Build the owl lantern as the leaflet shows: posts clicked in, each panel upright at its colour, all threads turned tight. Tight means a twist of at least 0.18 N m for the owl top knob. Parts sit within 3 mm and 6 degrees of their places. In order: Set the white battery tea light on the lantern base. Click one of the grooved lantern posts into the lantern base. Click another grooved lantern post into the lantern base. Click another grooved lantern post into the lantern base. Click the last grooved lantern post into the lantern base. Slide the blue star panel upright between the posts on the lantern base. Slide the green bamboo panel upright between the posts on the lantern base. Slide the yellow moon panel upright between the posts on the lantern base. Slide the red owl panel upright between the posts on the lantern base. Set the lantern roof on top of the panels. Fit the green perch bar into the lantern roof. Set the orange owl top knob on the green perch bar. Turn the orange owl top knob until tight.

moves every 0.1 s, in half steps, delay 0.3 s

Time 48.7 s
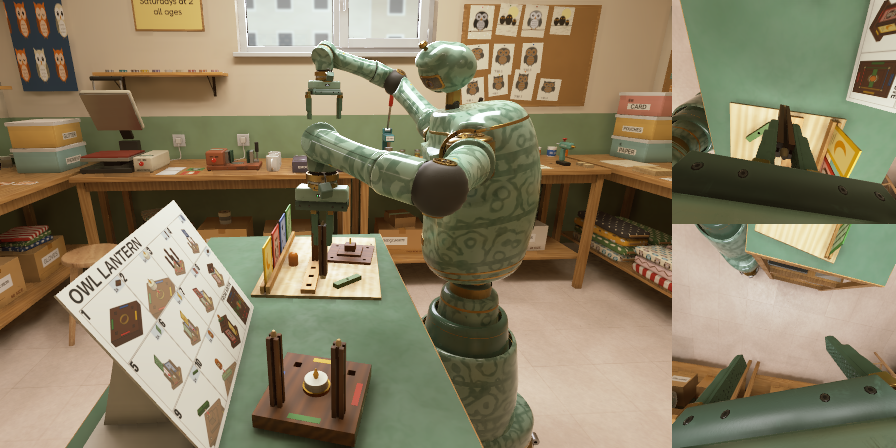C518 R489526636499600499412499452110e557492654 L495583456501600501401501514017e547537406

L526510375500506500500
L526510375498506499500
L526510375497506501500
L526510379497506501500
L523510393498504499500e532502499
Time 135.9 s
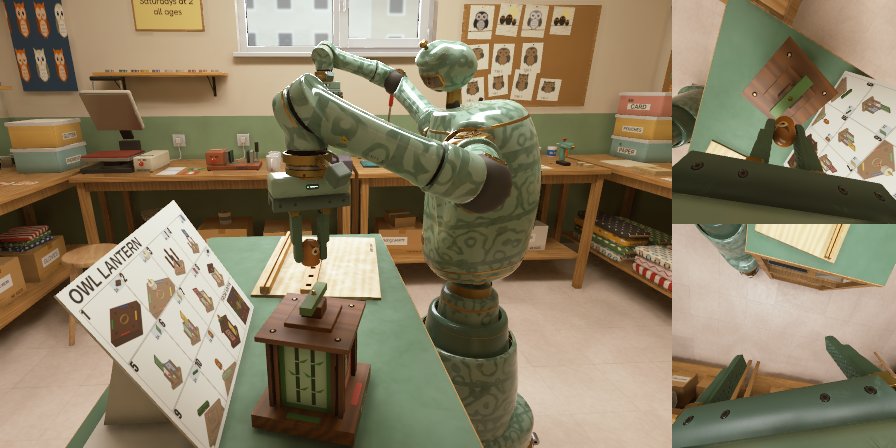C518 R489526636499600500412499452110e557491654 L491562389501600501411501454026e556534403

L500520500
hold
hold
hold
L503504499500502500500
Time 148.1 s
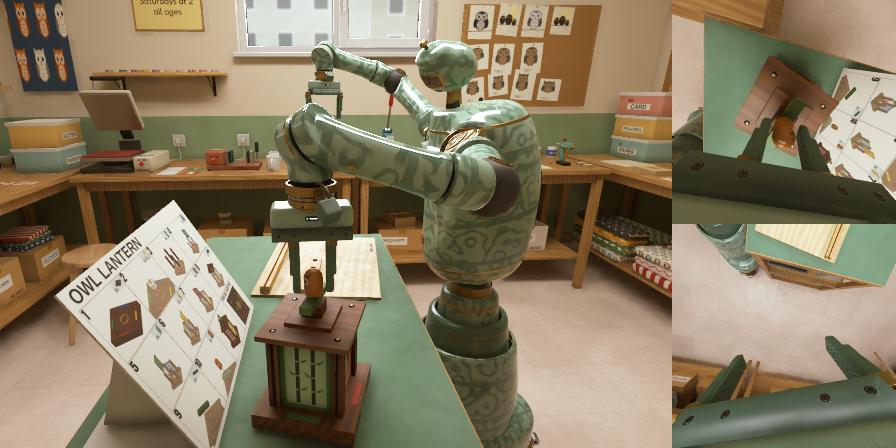C518 R489526636499600500412499452110e557491654 L491571386501600501404501472037e559536403

L503498499500392500500
L500498500500394500500
L500500500500394500500
L502498501500392500500
L502498501500396500500e503494497
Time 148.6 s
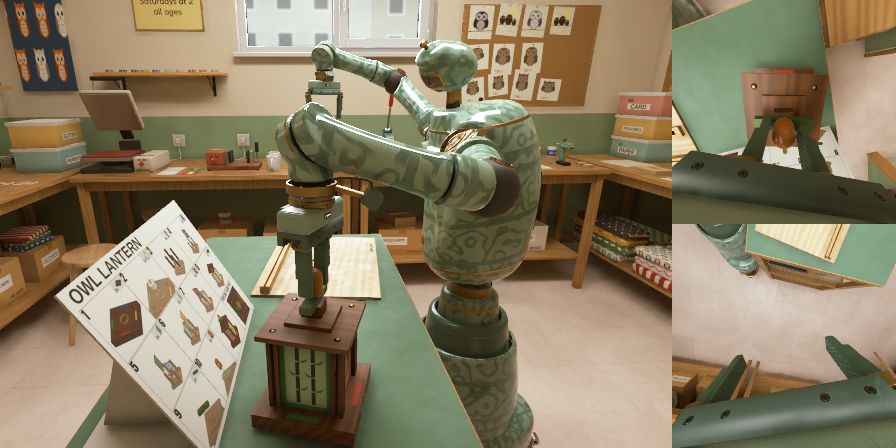C518 R489526636499600500412499452110e557491654 L491571386501600501475501403037e558536403

L500500500499416502500
L501498498499438502463
L502500501500466500500
hold
hold
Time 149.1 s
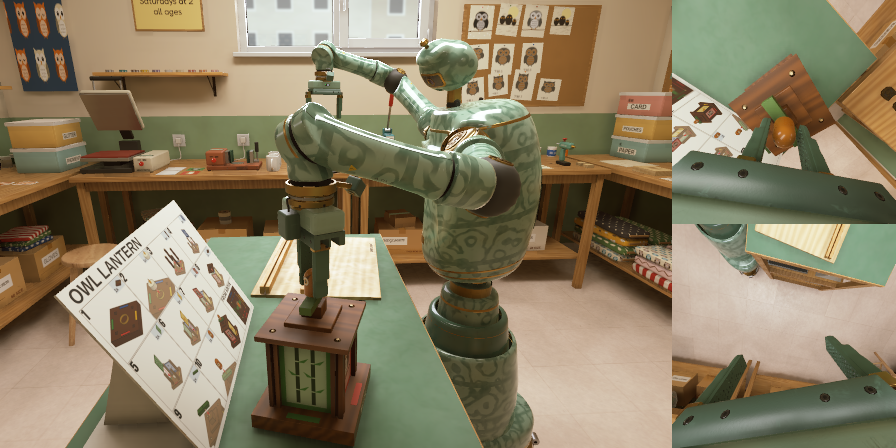C518 R490526636499600500412499452110e557491655 L491571386500600500556500417027e559535403

hold
hold
L500498500500528500500
L500498500500560500500
L502498501500584500500
L502500501500598500500
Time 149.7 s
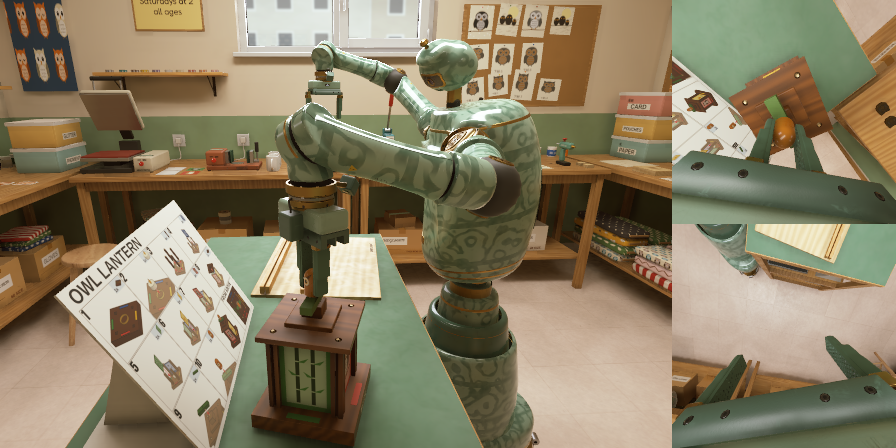C518 R489526636499600500412499452110e557491655 L491571386500600500553500415026e559535403

L502500501500606500500
L500500500501608498500
L500500500501608498500
L502500501500608500500
L503500499500608500500
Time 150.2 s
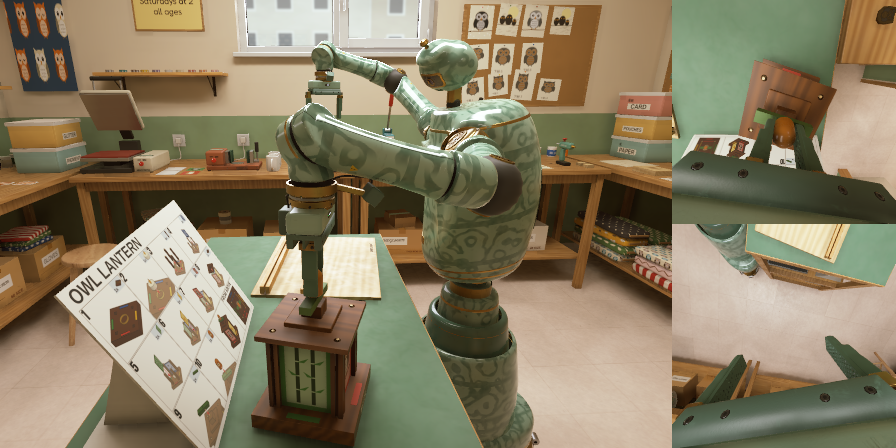C518 R489526636499600500412499452110e557491655 L491571386500600501464501407026e559535403

L501500498498608499500
L501500498498608499500
L501500498500608500500
L501500498500608500500
L500500500500608500500
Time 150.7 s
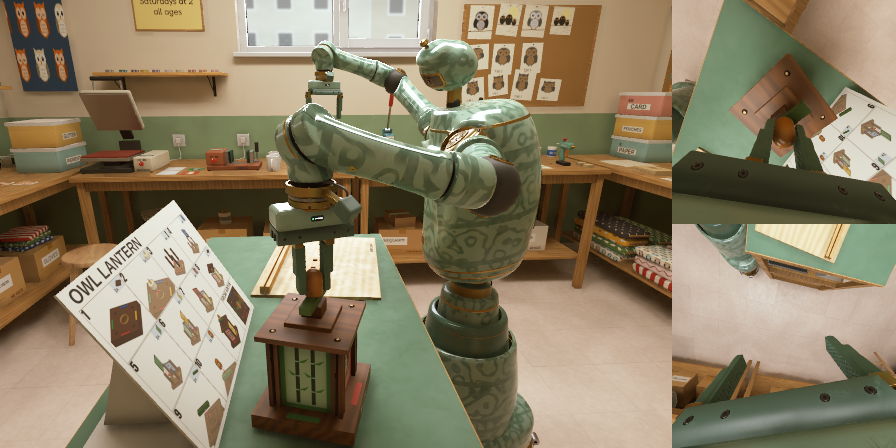C518 R489526637499600500412499452110e557491655 L491571386501600501400501493026e559535403

L500500500500608500500
L500500500500608500500
L501500498500608500500
L501500498500608500500
L500500500500606500500
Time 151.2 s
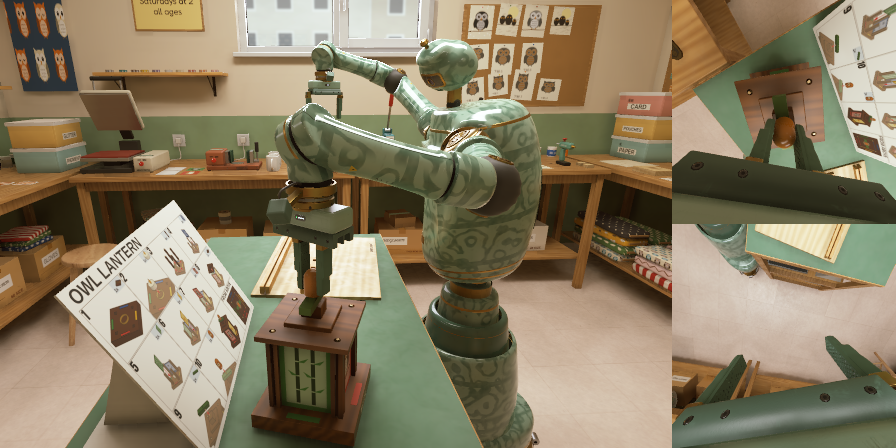C518 R489526636499600500412499452110e557491655 L491571386501600501434500575026e559535403

L500500500500606500500
L500500500500608500500
L502500501500608500500
L502500501500608500500
L500500500500608500500
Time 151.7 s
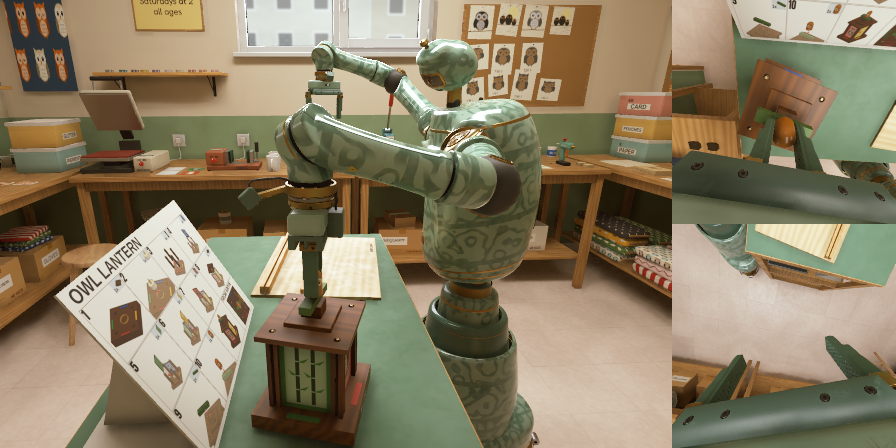C518 R489526636499600500412499452110e557491655 L491571386501600501530499595026e559535403

L500500500500608500500
L502500501500604500500
L502500501500586500500
L500500500500562500511
L500500500500532500500
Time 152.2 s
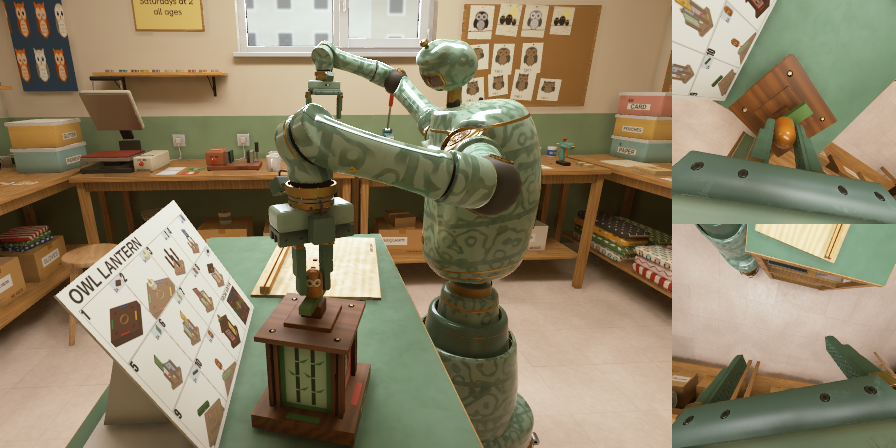C518 R489526636499600500412499452110e557491655 L491571386500600501597499524026e559534403

L502500501500504500500
L503498499500472500500
L501498498500444500500
L500498500500418500500
L502500501498400499500
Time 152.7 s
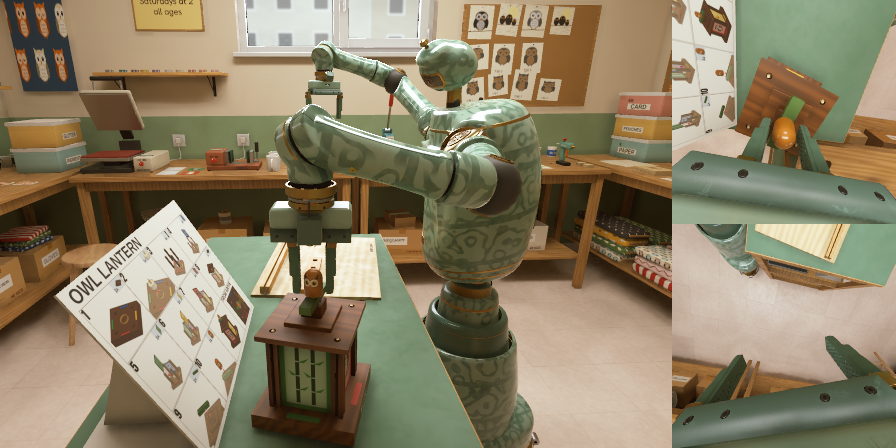C518 R489526636499600500412499452110e557491655 L491571386501600501599499511037e559534403

L502498501497394501500
L500498500499392502500
L500498500502392501500
L500500500500392500500
L500500500500392500500
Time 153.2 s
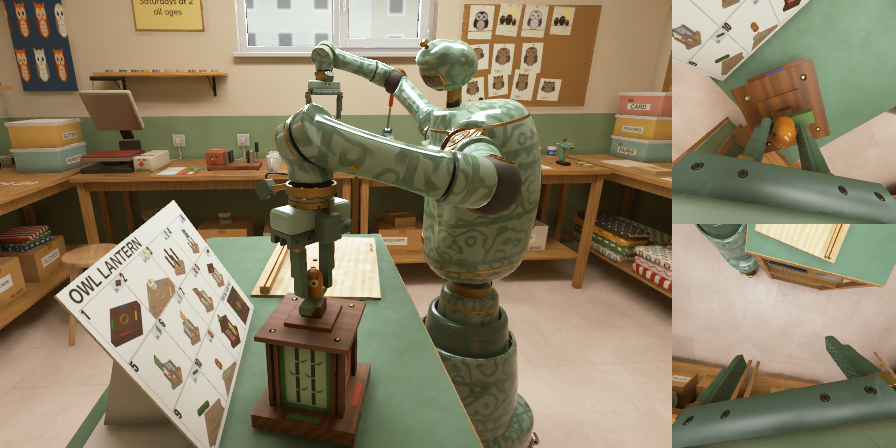C518 R489526636499600500412499452110e557491655 L491571386500600501557499582037e559534403

L502498501500392500500
L502498501500392500500
L500498500499394502500
L500500500499394502500
L502498501500396500500
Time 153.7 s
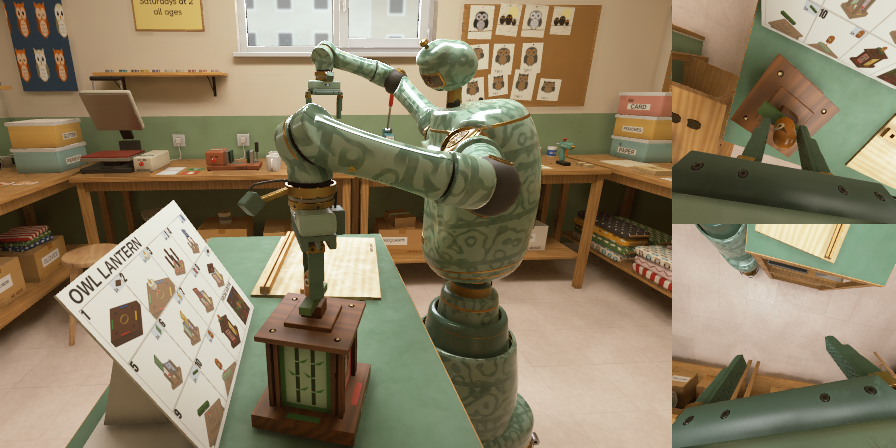C518 R489526636499600500412499452110e557491655 L491571386501600501459499591037e559535403

L502498501500414500500
L500500500500438500463
L501500498500468500500
L502500501500490500500
hold
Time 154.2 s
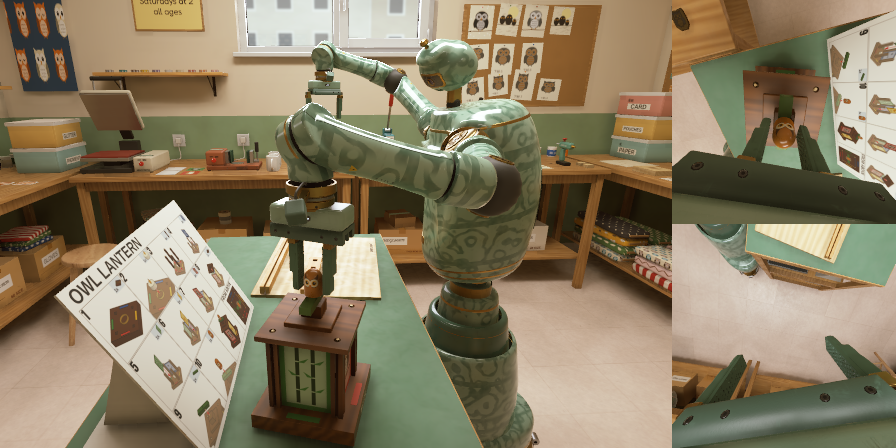C518 R489526636499600500412499452110e557491655 L491571386500600501404500529027e559535403

hold
hold
L500500500500528500500
L500500500500560500500
L501500498500584500500
L503500499500600500500
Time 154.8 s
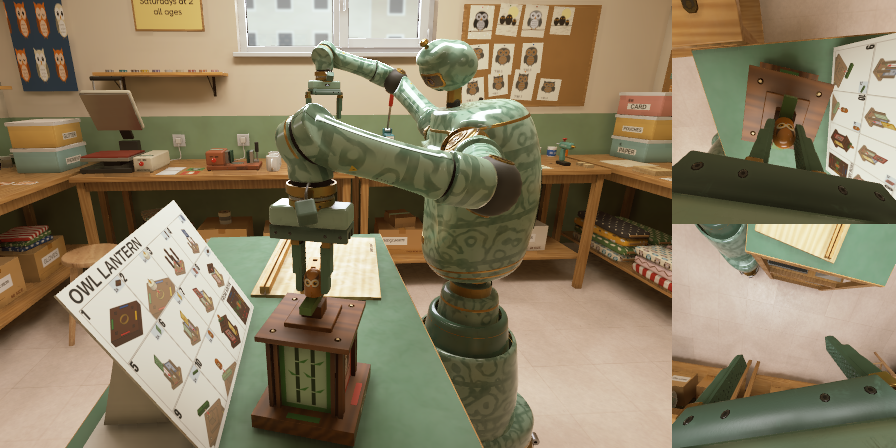C518 R489526636499600500412499452110e557491655 L491571386500600501406500533027e559535403

L502500501500606500500
L502500501500608500500
L500500500500608500500
L500500500498608499500
L502500501498608499500
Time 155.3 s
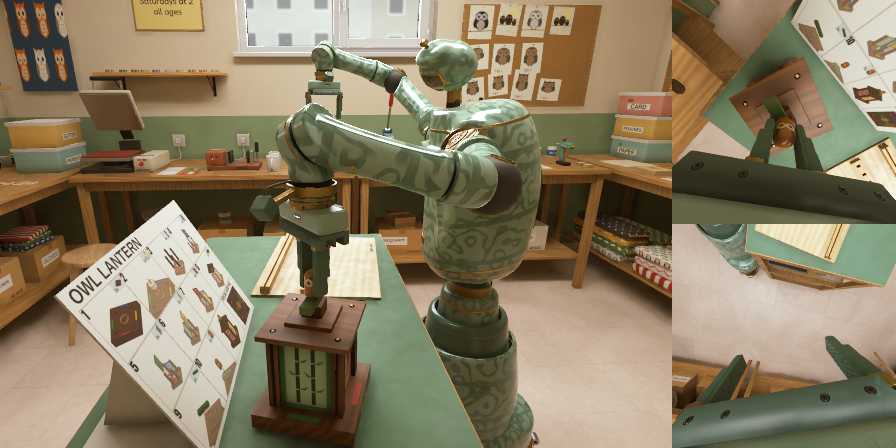C518 R489526636499600500412499452110e557491655 L491571386500600501460499592027e559534403

L503500499498608499500
L501500498498608499500
L501500498498608499500
L501500498498608499500
L501500498500604500500
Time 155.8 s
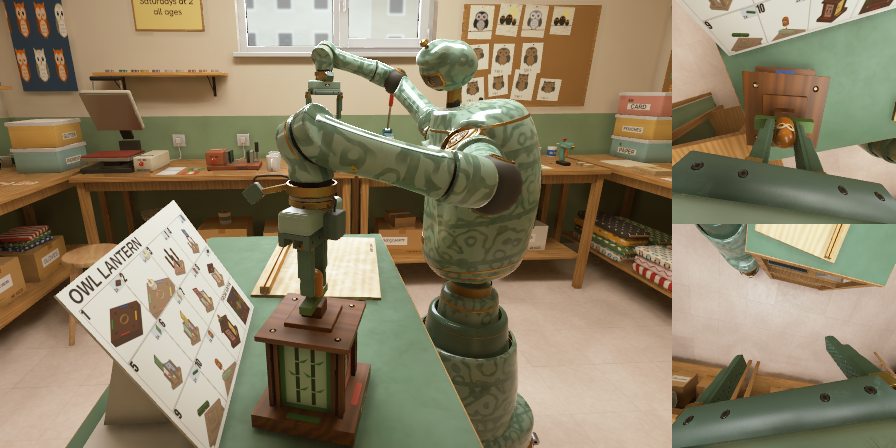C518 R489526636499600500412499452110e557491655 L491571386500600501558499581027e559534403

L501500498500584500500
L500500500498560499510
L500500500500534500500
hold
hold
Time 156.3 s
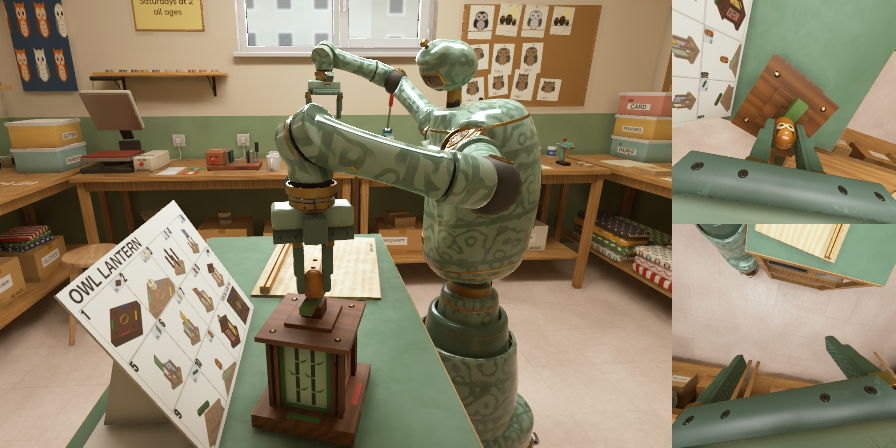C518 R489526637499600500412499452110e557491655 L491571386501600501600499505028e559535403

L502498501500494500500
L502498501500470500500
L501498498500440500500
L501500498499414502500
L502500501499396502500
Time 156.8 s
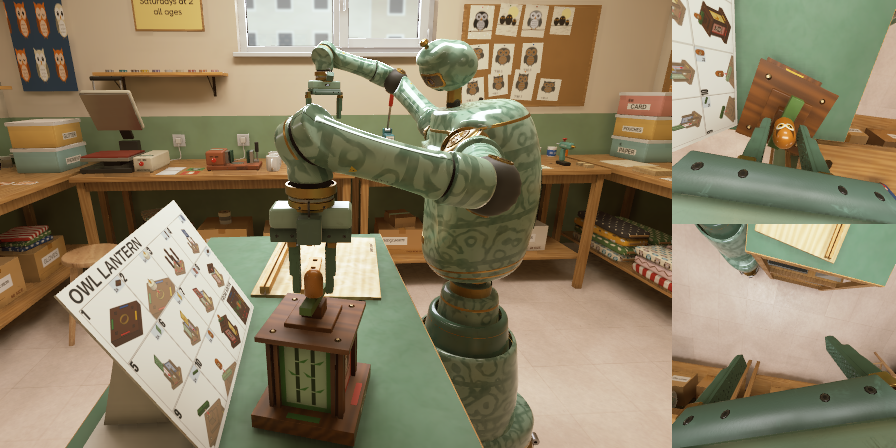C518 R489526636499600500412499452110e557491655 L491571386501600501600499500037e559535403

L502498501500388500500
L500498500500388500500
L500498500500388500500
L500498500500386500500
L502498501500386500500
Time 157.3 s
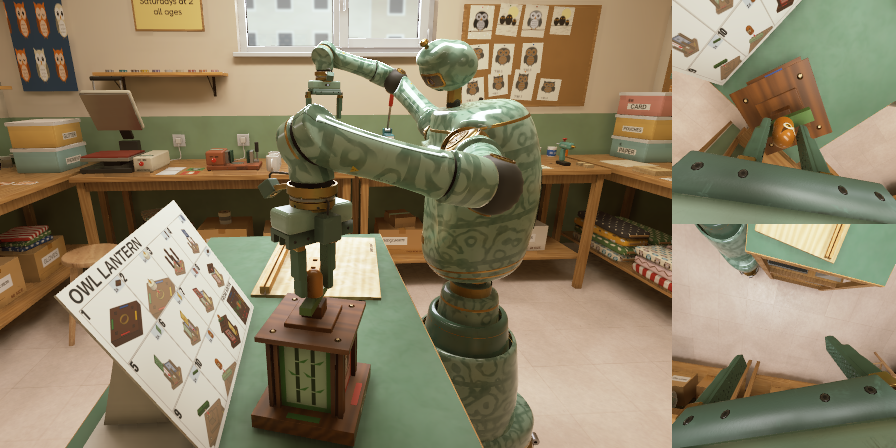C518 R489526636499600500412499452110e557491655 L491571386500600501562499578037e559535403

L502500501500392500500
L500500500500412500500
L500498500500436500463
L502498501500466500500
L502500501
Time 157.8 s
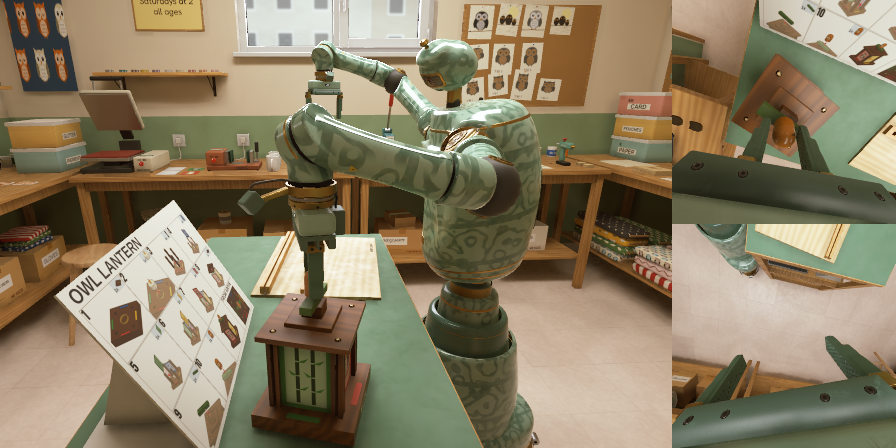C518 R489526636499600500412499452110e557491655 L491571386501600501458499591037e559535403

L502500501500498500500
L502500501500504500500
L500500500500530500500
L500500500500560500500
L500502500500586500500
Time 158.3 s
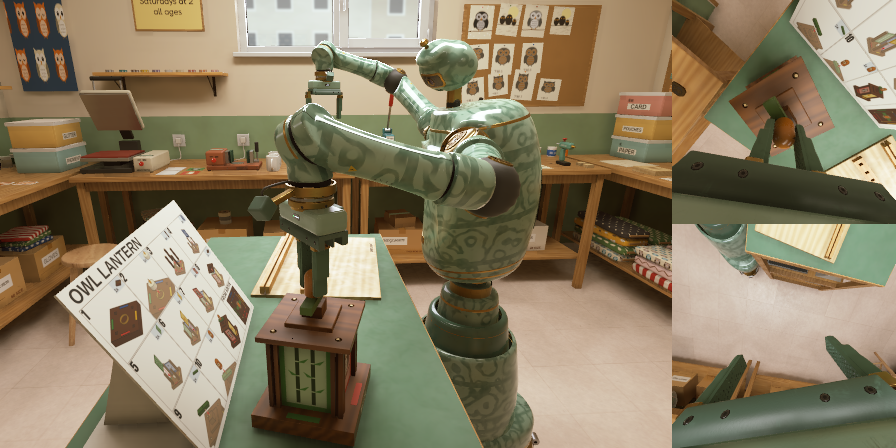C518 R489526636499600500412499452110e557491655 L491571386501600501444499583027e559535403

L501502498500604500500
L501504498500612500500
L501504498500612500500
L501504498500602500500
L501506498500588500500
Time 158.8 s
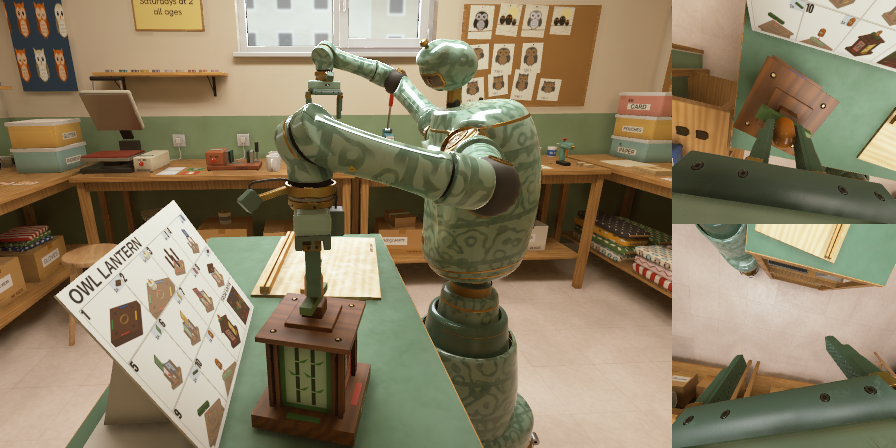C518 R489526637499600500412499452110e557491655 L491571386501600501514499599027e559535403

L501506498500574500500
L501506498500562500500
L501506498500550500500
L501506498500540500500
L501506498500532500500
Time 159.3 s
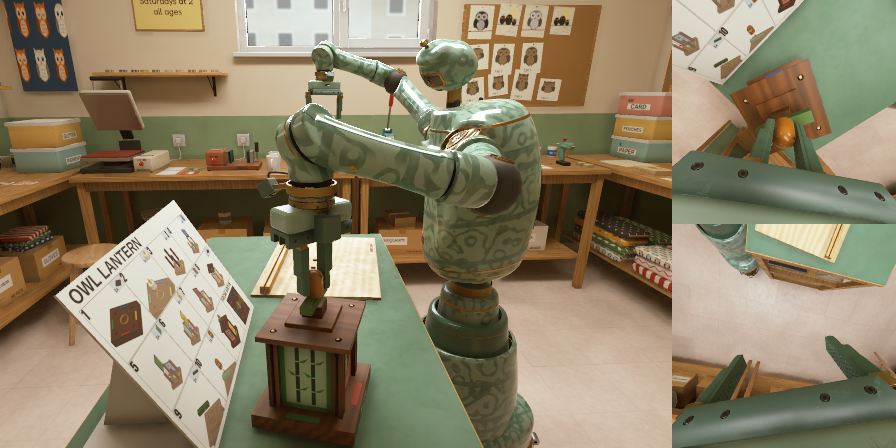C518 R489526637499600499412499452110e557491655 L491571386500600501583499555027e559534403

L501506498500526500500
hold
L501504498501504498500
hold
hold
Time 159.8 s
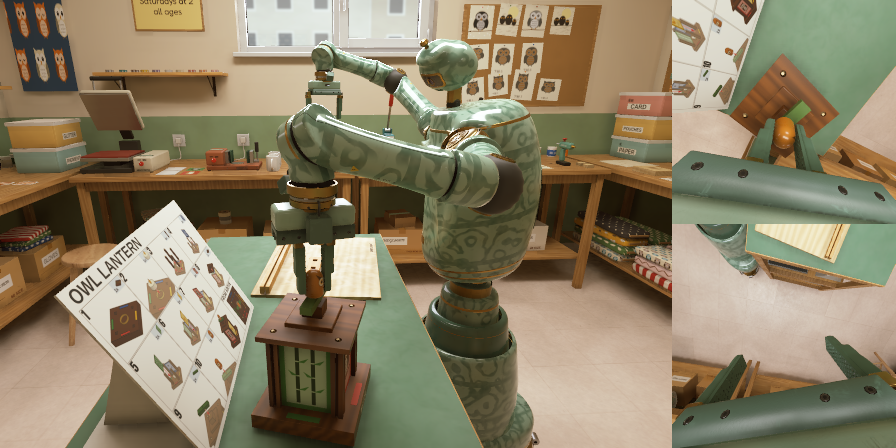C518 R489526637499600500412499452110e557491655 L491571386500600501597500526027e560534402

L501504498500512500500
L501504498500526500500
L500504500498532499500
L500504500498532499500
L500504500500532500500
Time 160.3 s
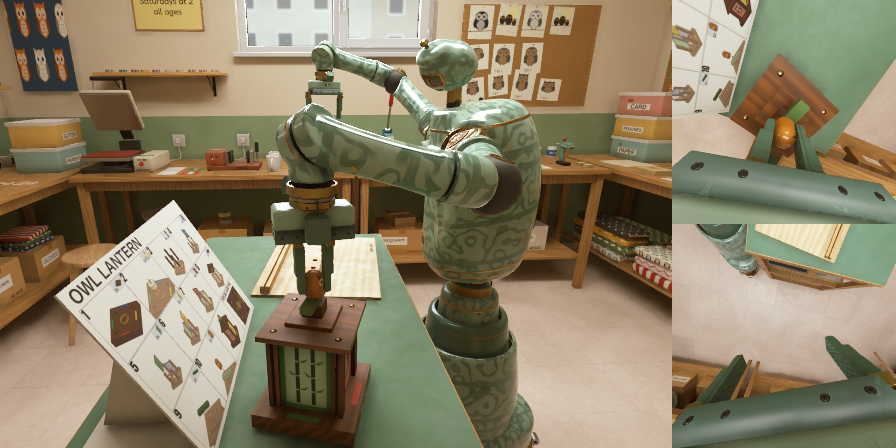C518 R489526637499600500412499452110e557491655 L491571386500600501598500519026e559534403

L500504500500530500500
L501504498501520498500
hold
L500504500500504500500
hold
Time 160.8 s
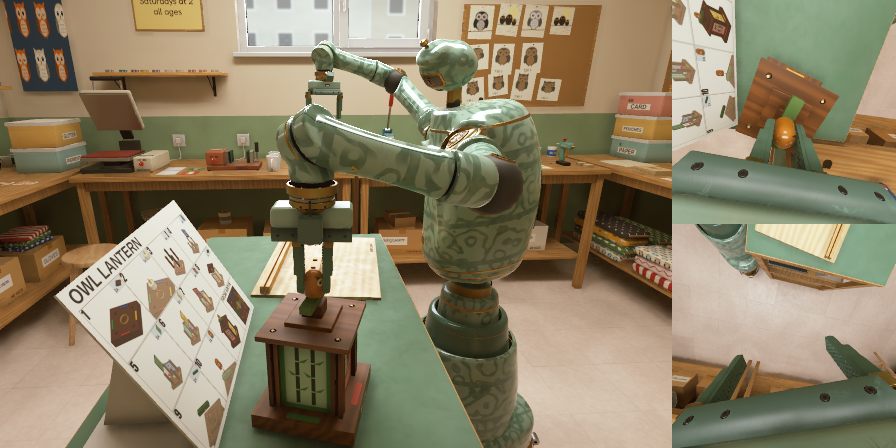C518 R489526637499600500412499452110e557491655 L491571386500600500600500492026e559535403

hold
L500500500500500500500
hold
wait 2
L503500499500500500520
hold
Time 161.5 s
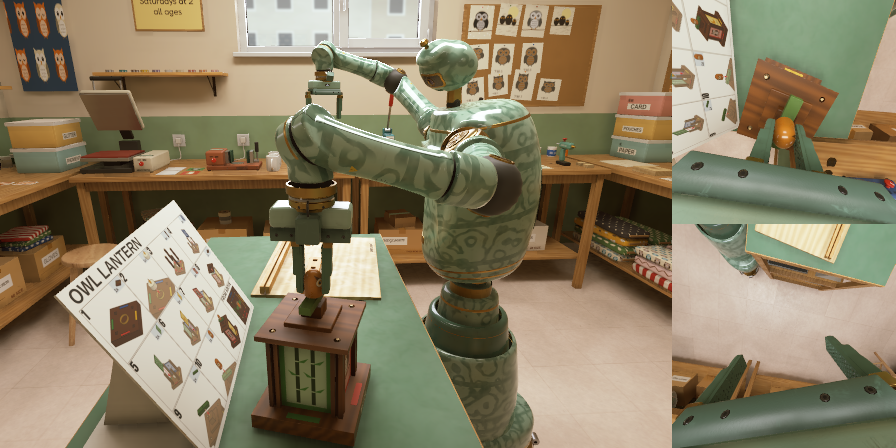C518 R489526636499600500412499452110e557491655 L491571386500600501600500490026e559535403

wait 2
L500500500
hold
L500498500
L502490501500502500500
L502478501
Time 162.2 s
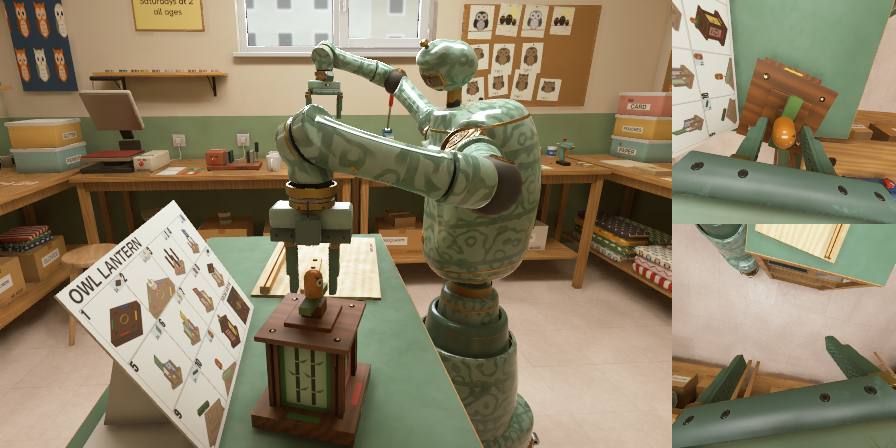C518 R489526636499600500412499452110e557491654 L491571386500600501600500490046e559535403

L501472503
L500472506500498500500
L500472506
L500472506500498500500
L499472508
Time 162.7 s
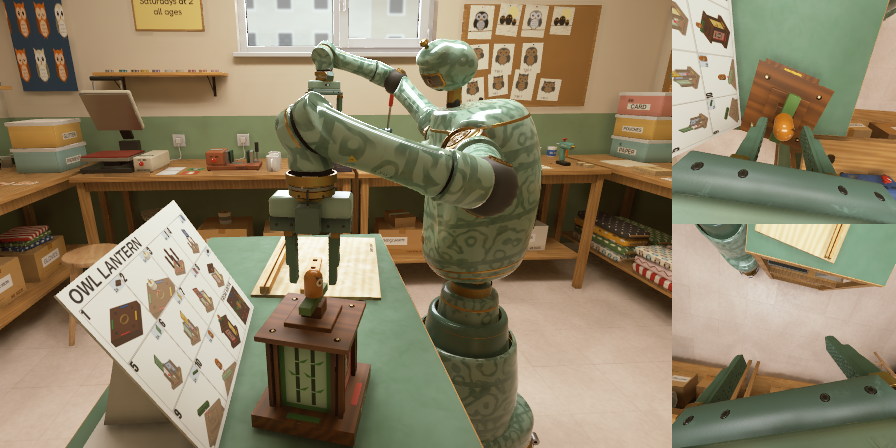C518 R489526636499600500412499452110e557491655 L491566387500600501599500490046e557535403

L498472510502496501500
L493466536502488501500
L485464569500478500500
L478472592500472500500
Re500500500 L474488603503470499500e478488507
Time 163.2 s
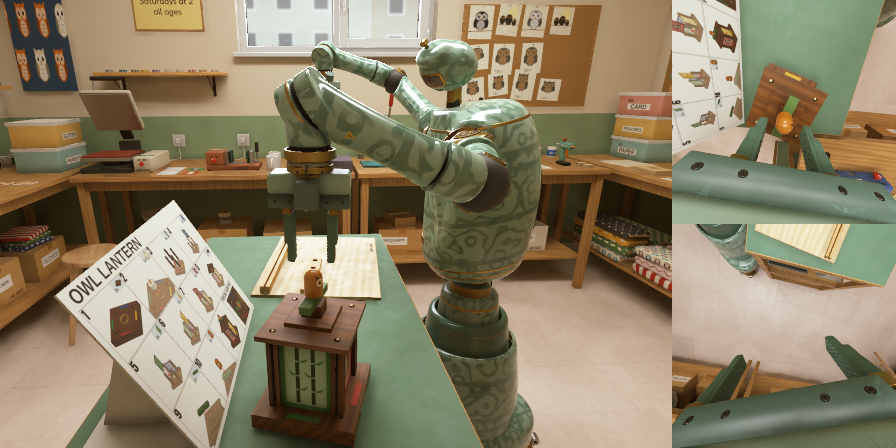C518 R489526636499600500412499452110e557491655 L490558391500600501600500495046e555533404

L475500600503470499500e476488508
L478498588502472501500e476490508
L484500565502480501500e480490507
Re501498498 L491500541502488501500e487490506
L496500522502494501500e495494502
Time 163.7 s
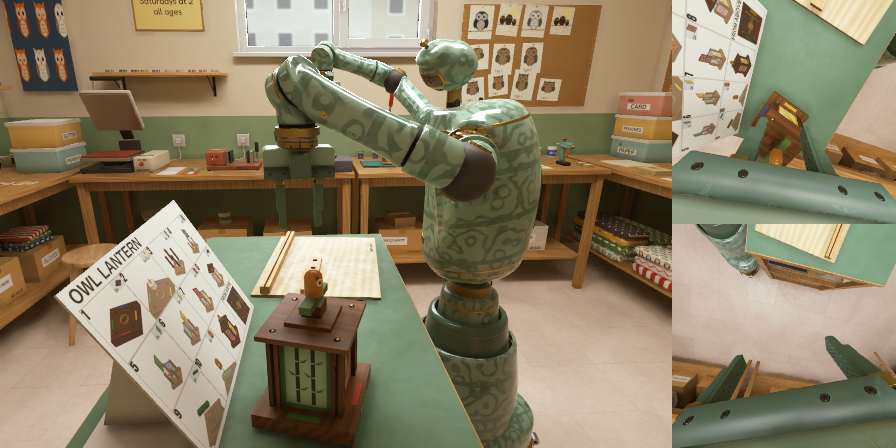C518 R489526636499600500412499452110e557491654 L483554419501600501597499524046e549529406

hold
L500498500500500500500
hold
hold
hold
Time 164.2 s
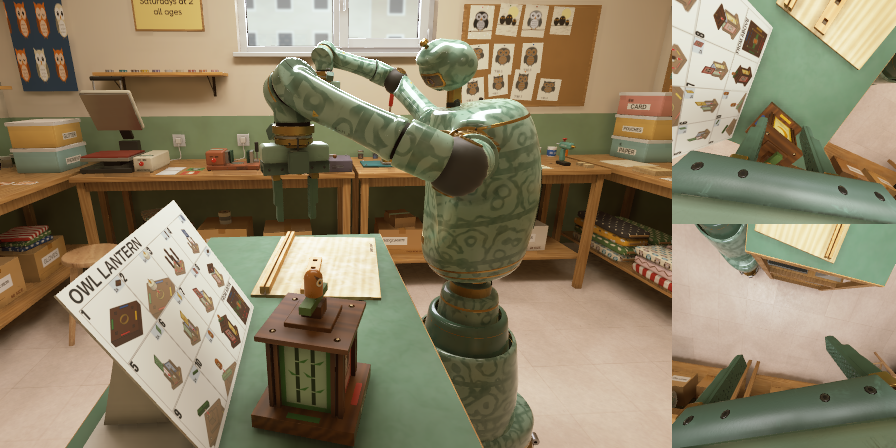C518 R489526636499600500412499452110e557491654 L482554423501600501596499528046e547528407

hold
hold
hold
hold
hold
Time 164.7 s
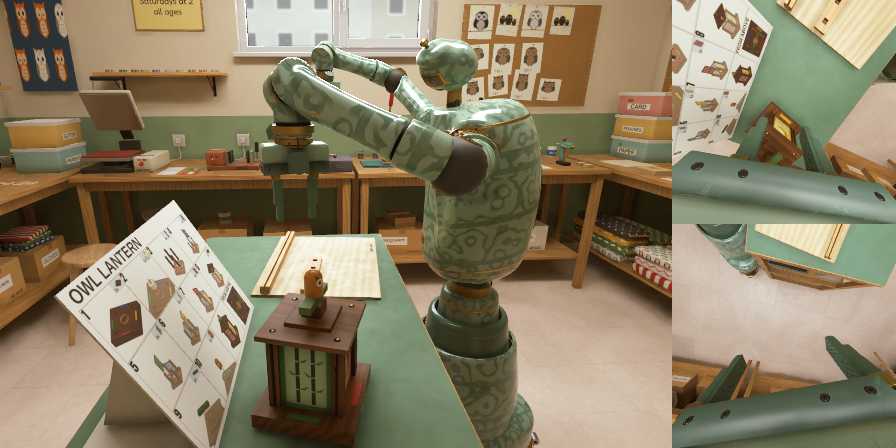C518 R489526636499600500412499452110e557491654 L482554423501600501596499528046e547528407

hold
hold
hold
hold
hold
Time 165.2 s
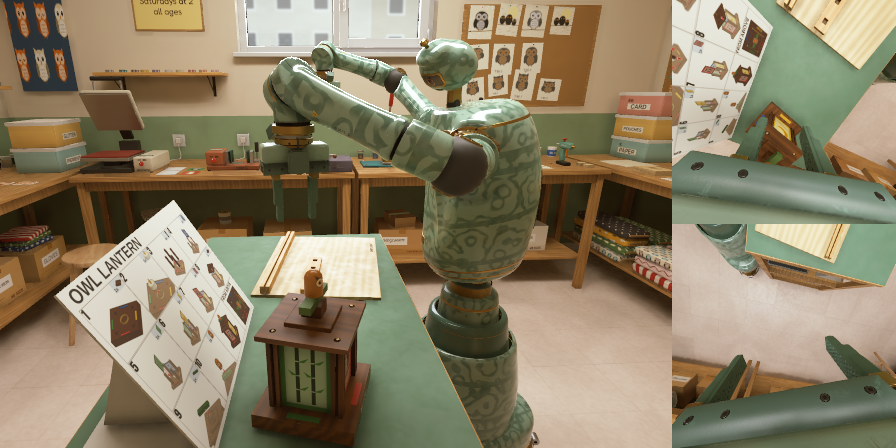C518 R489526636499600500412499452110e557491654 L482554423501600501596499528046e547528407

done
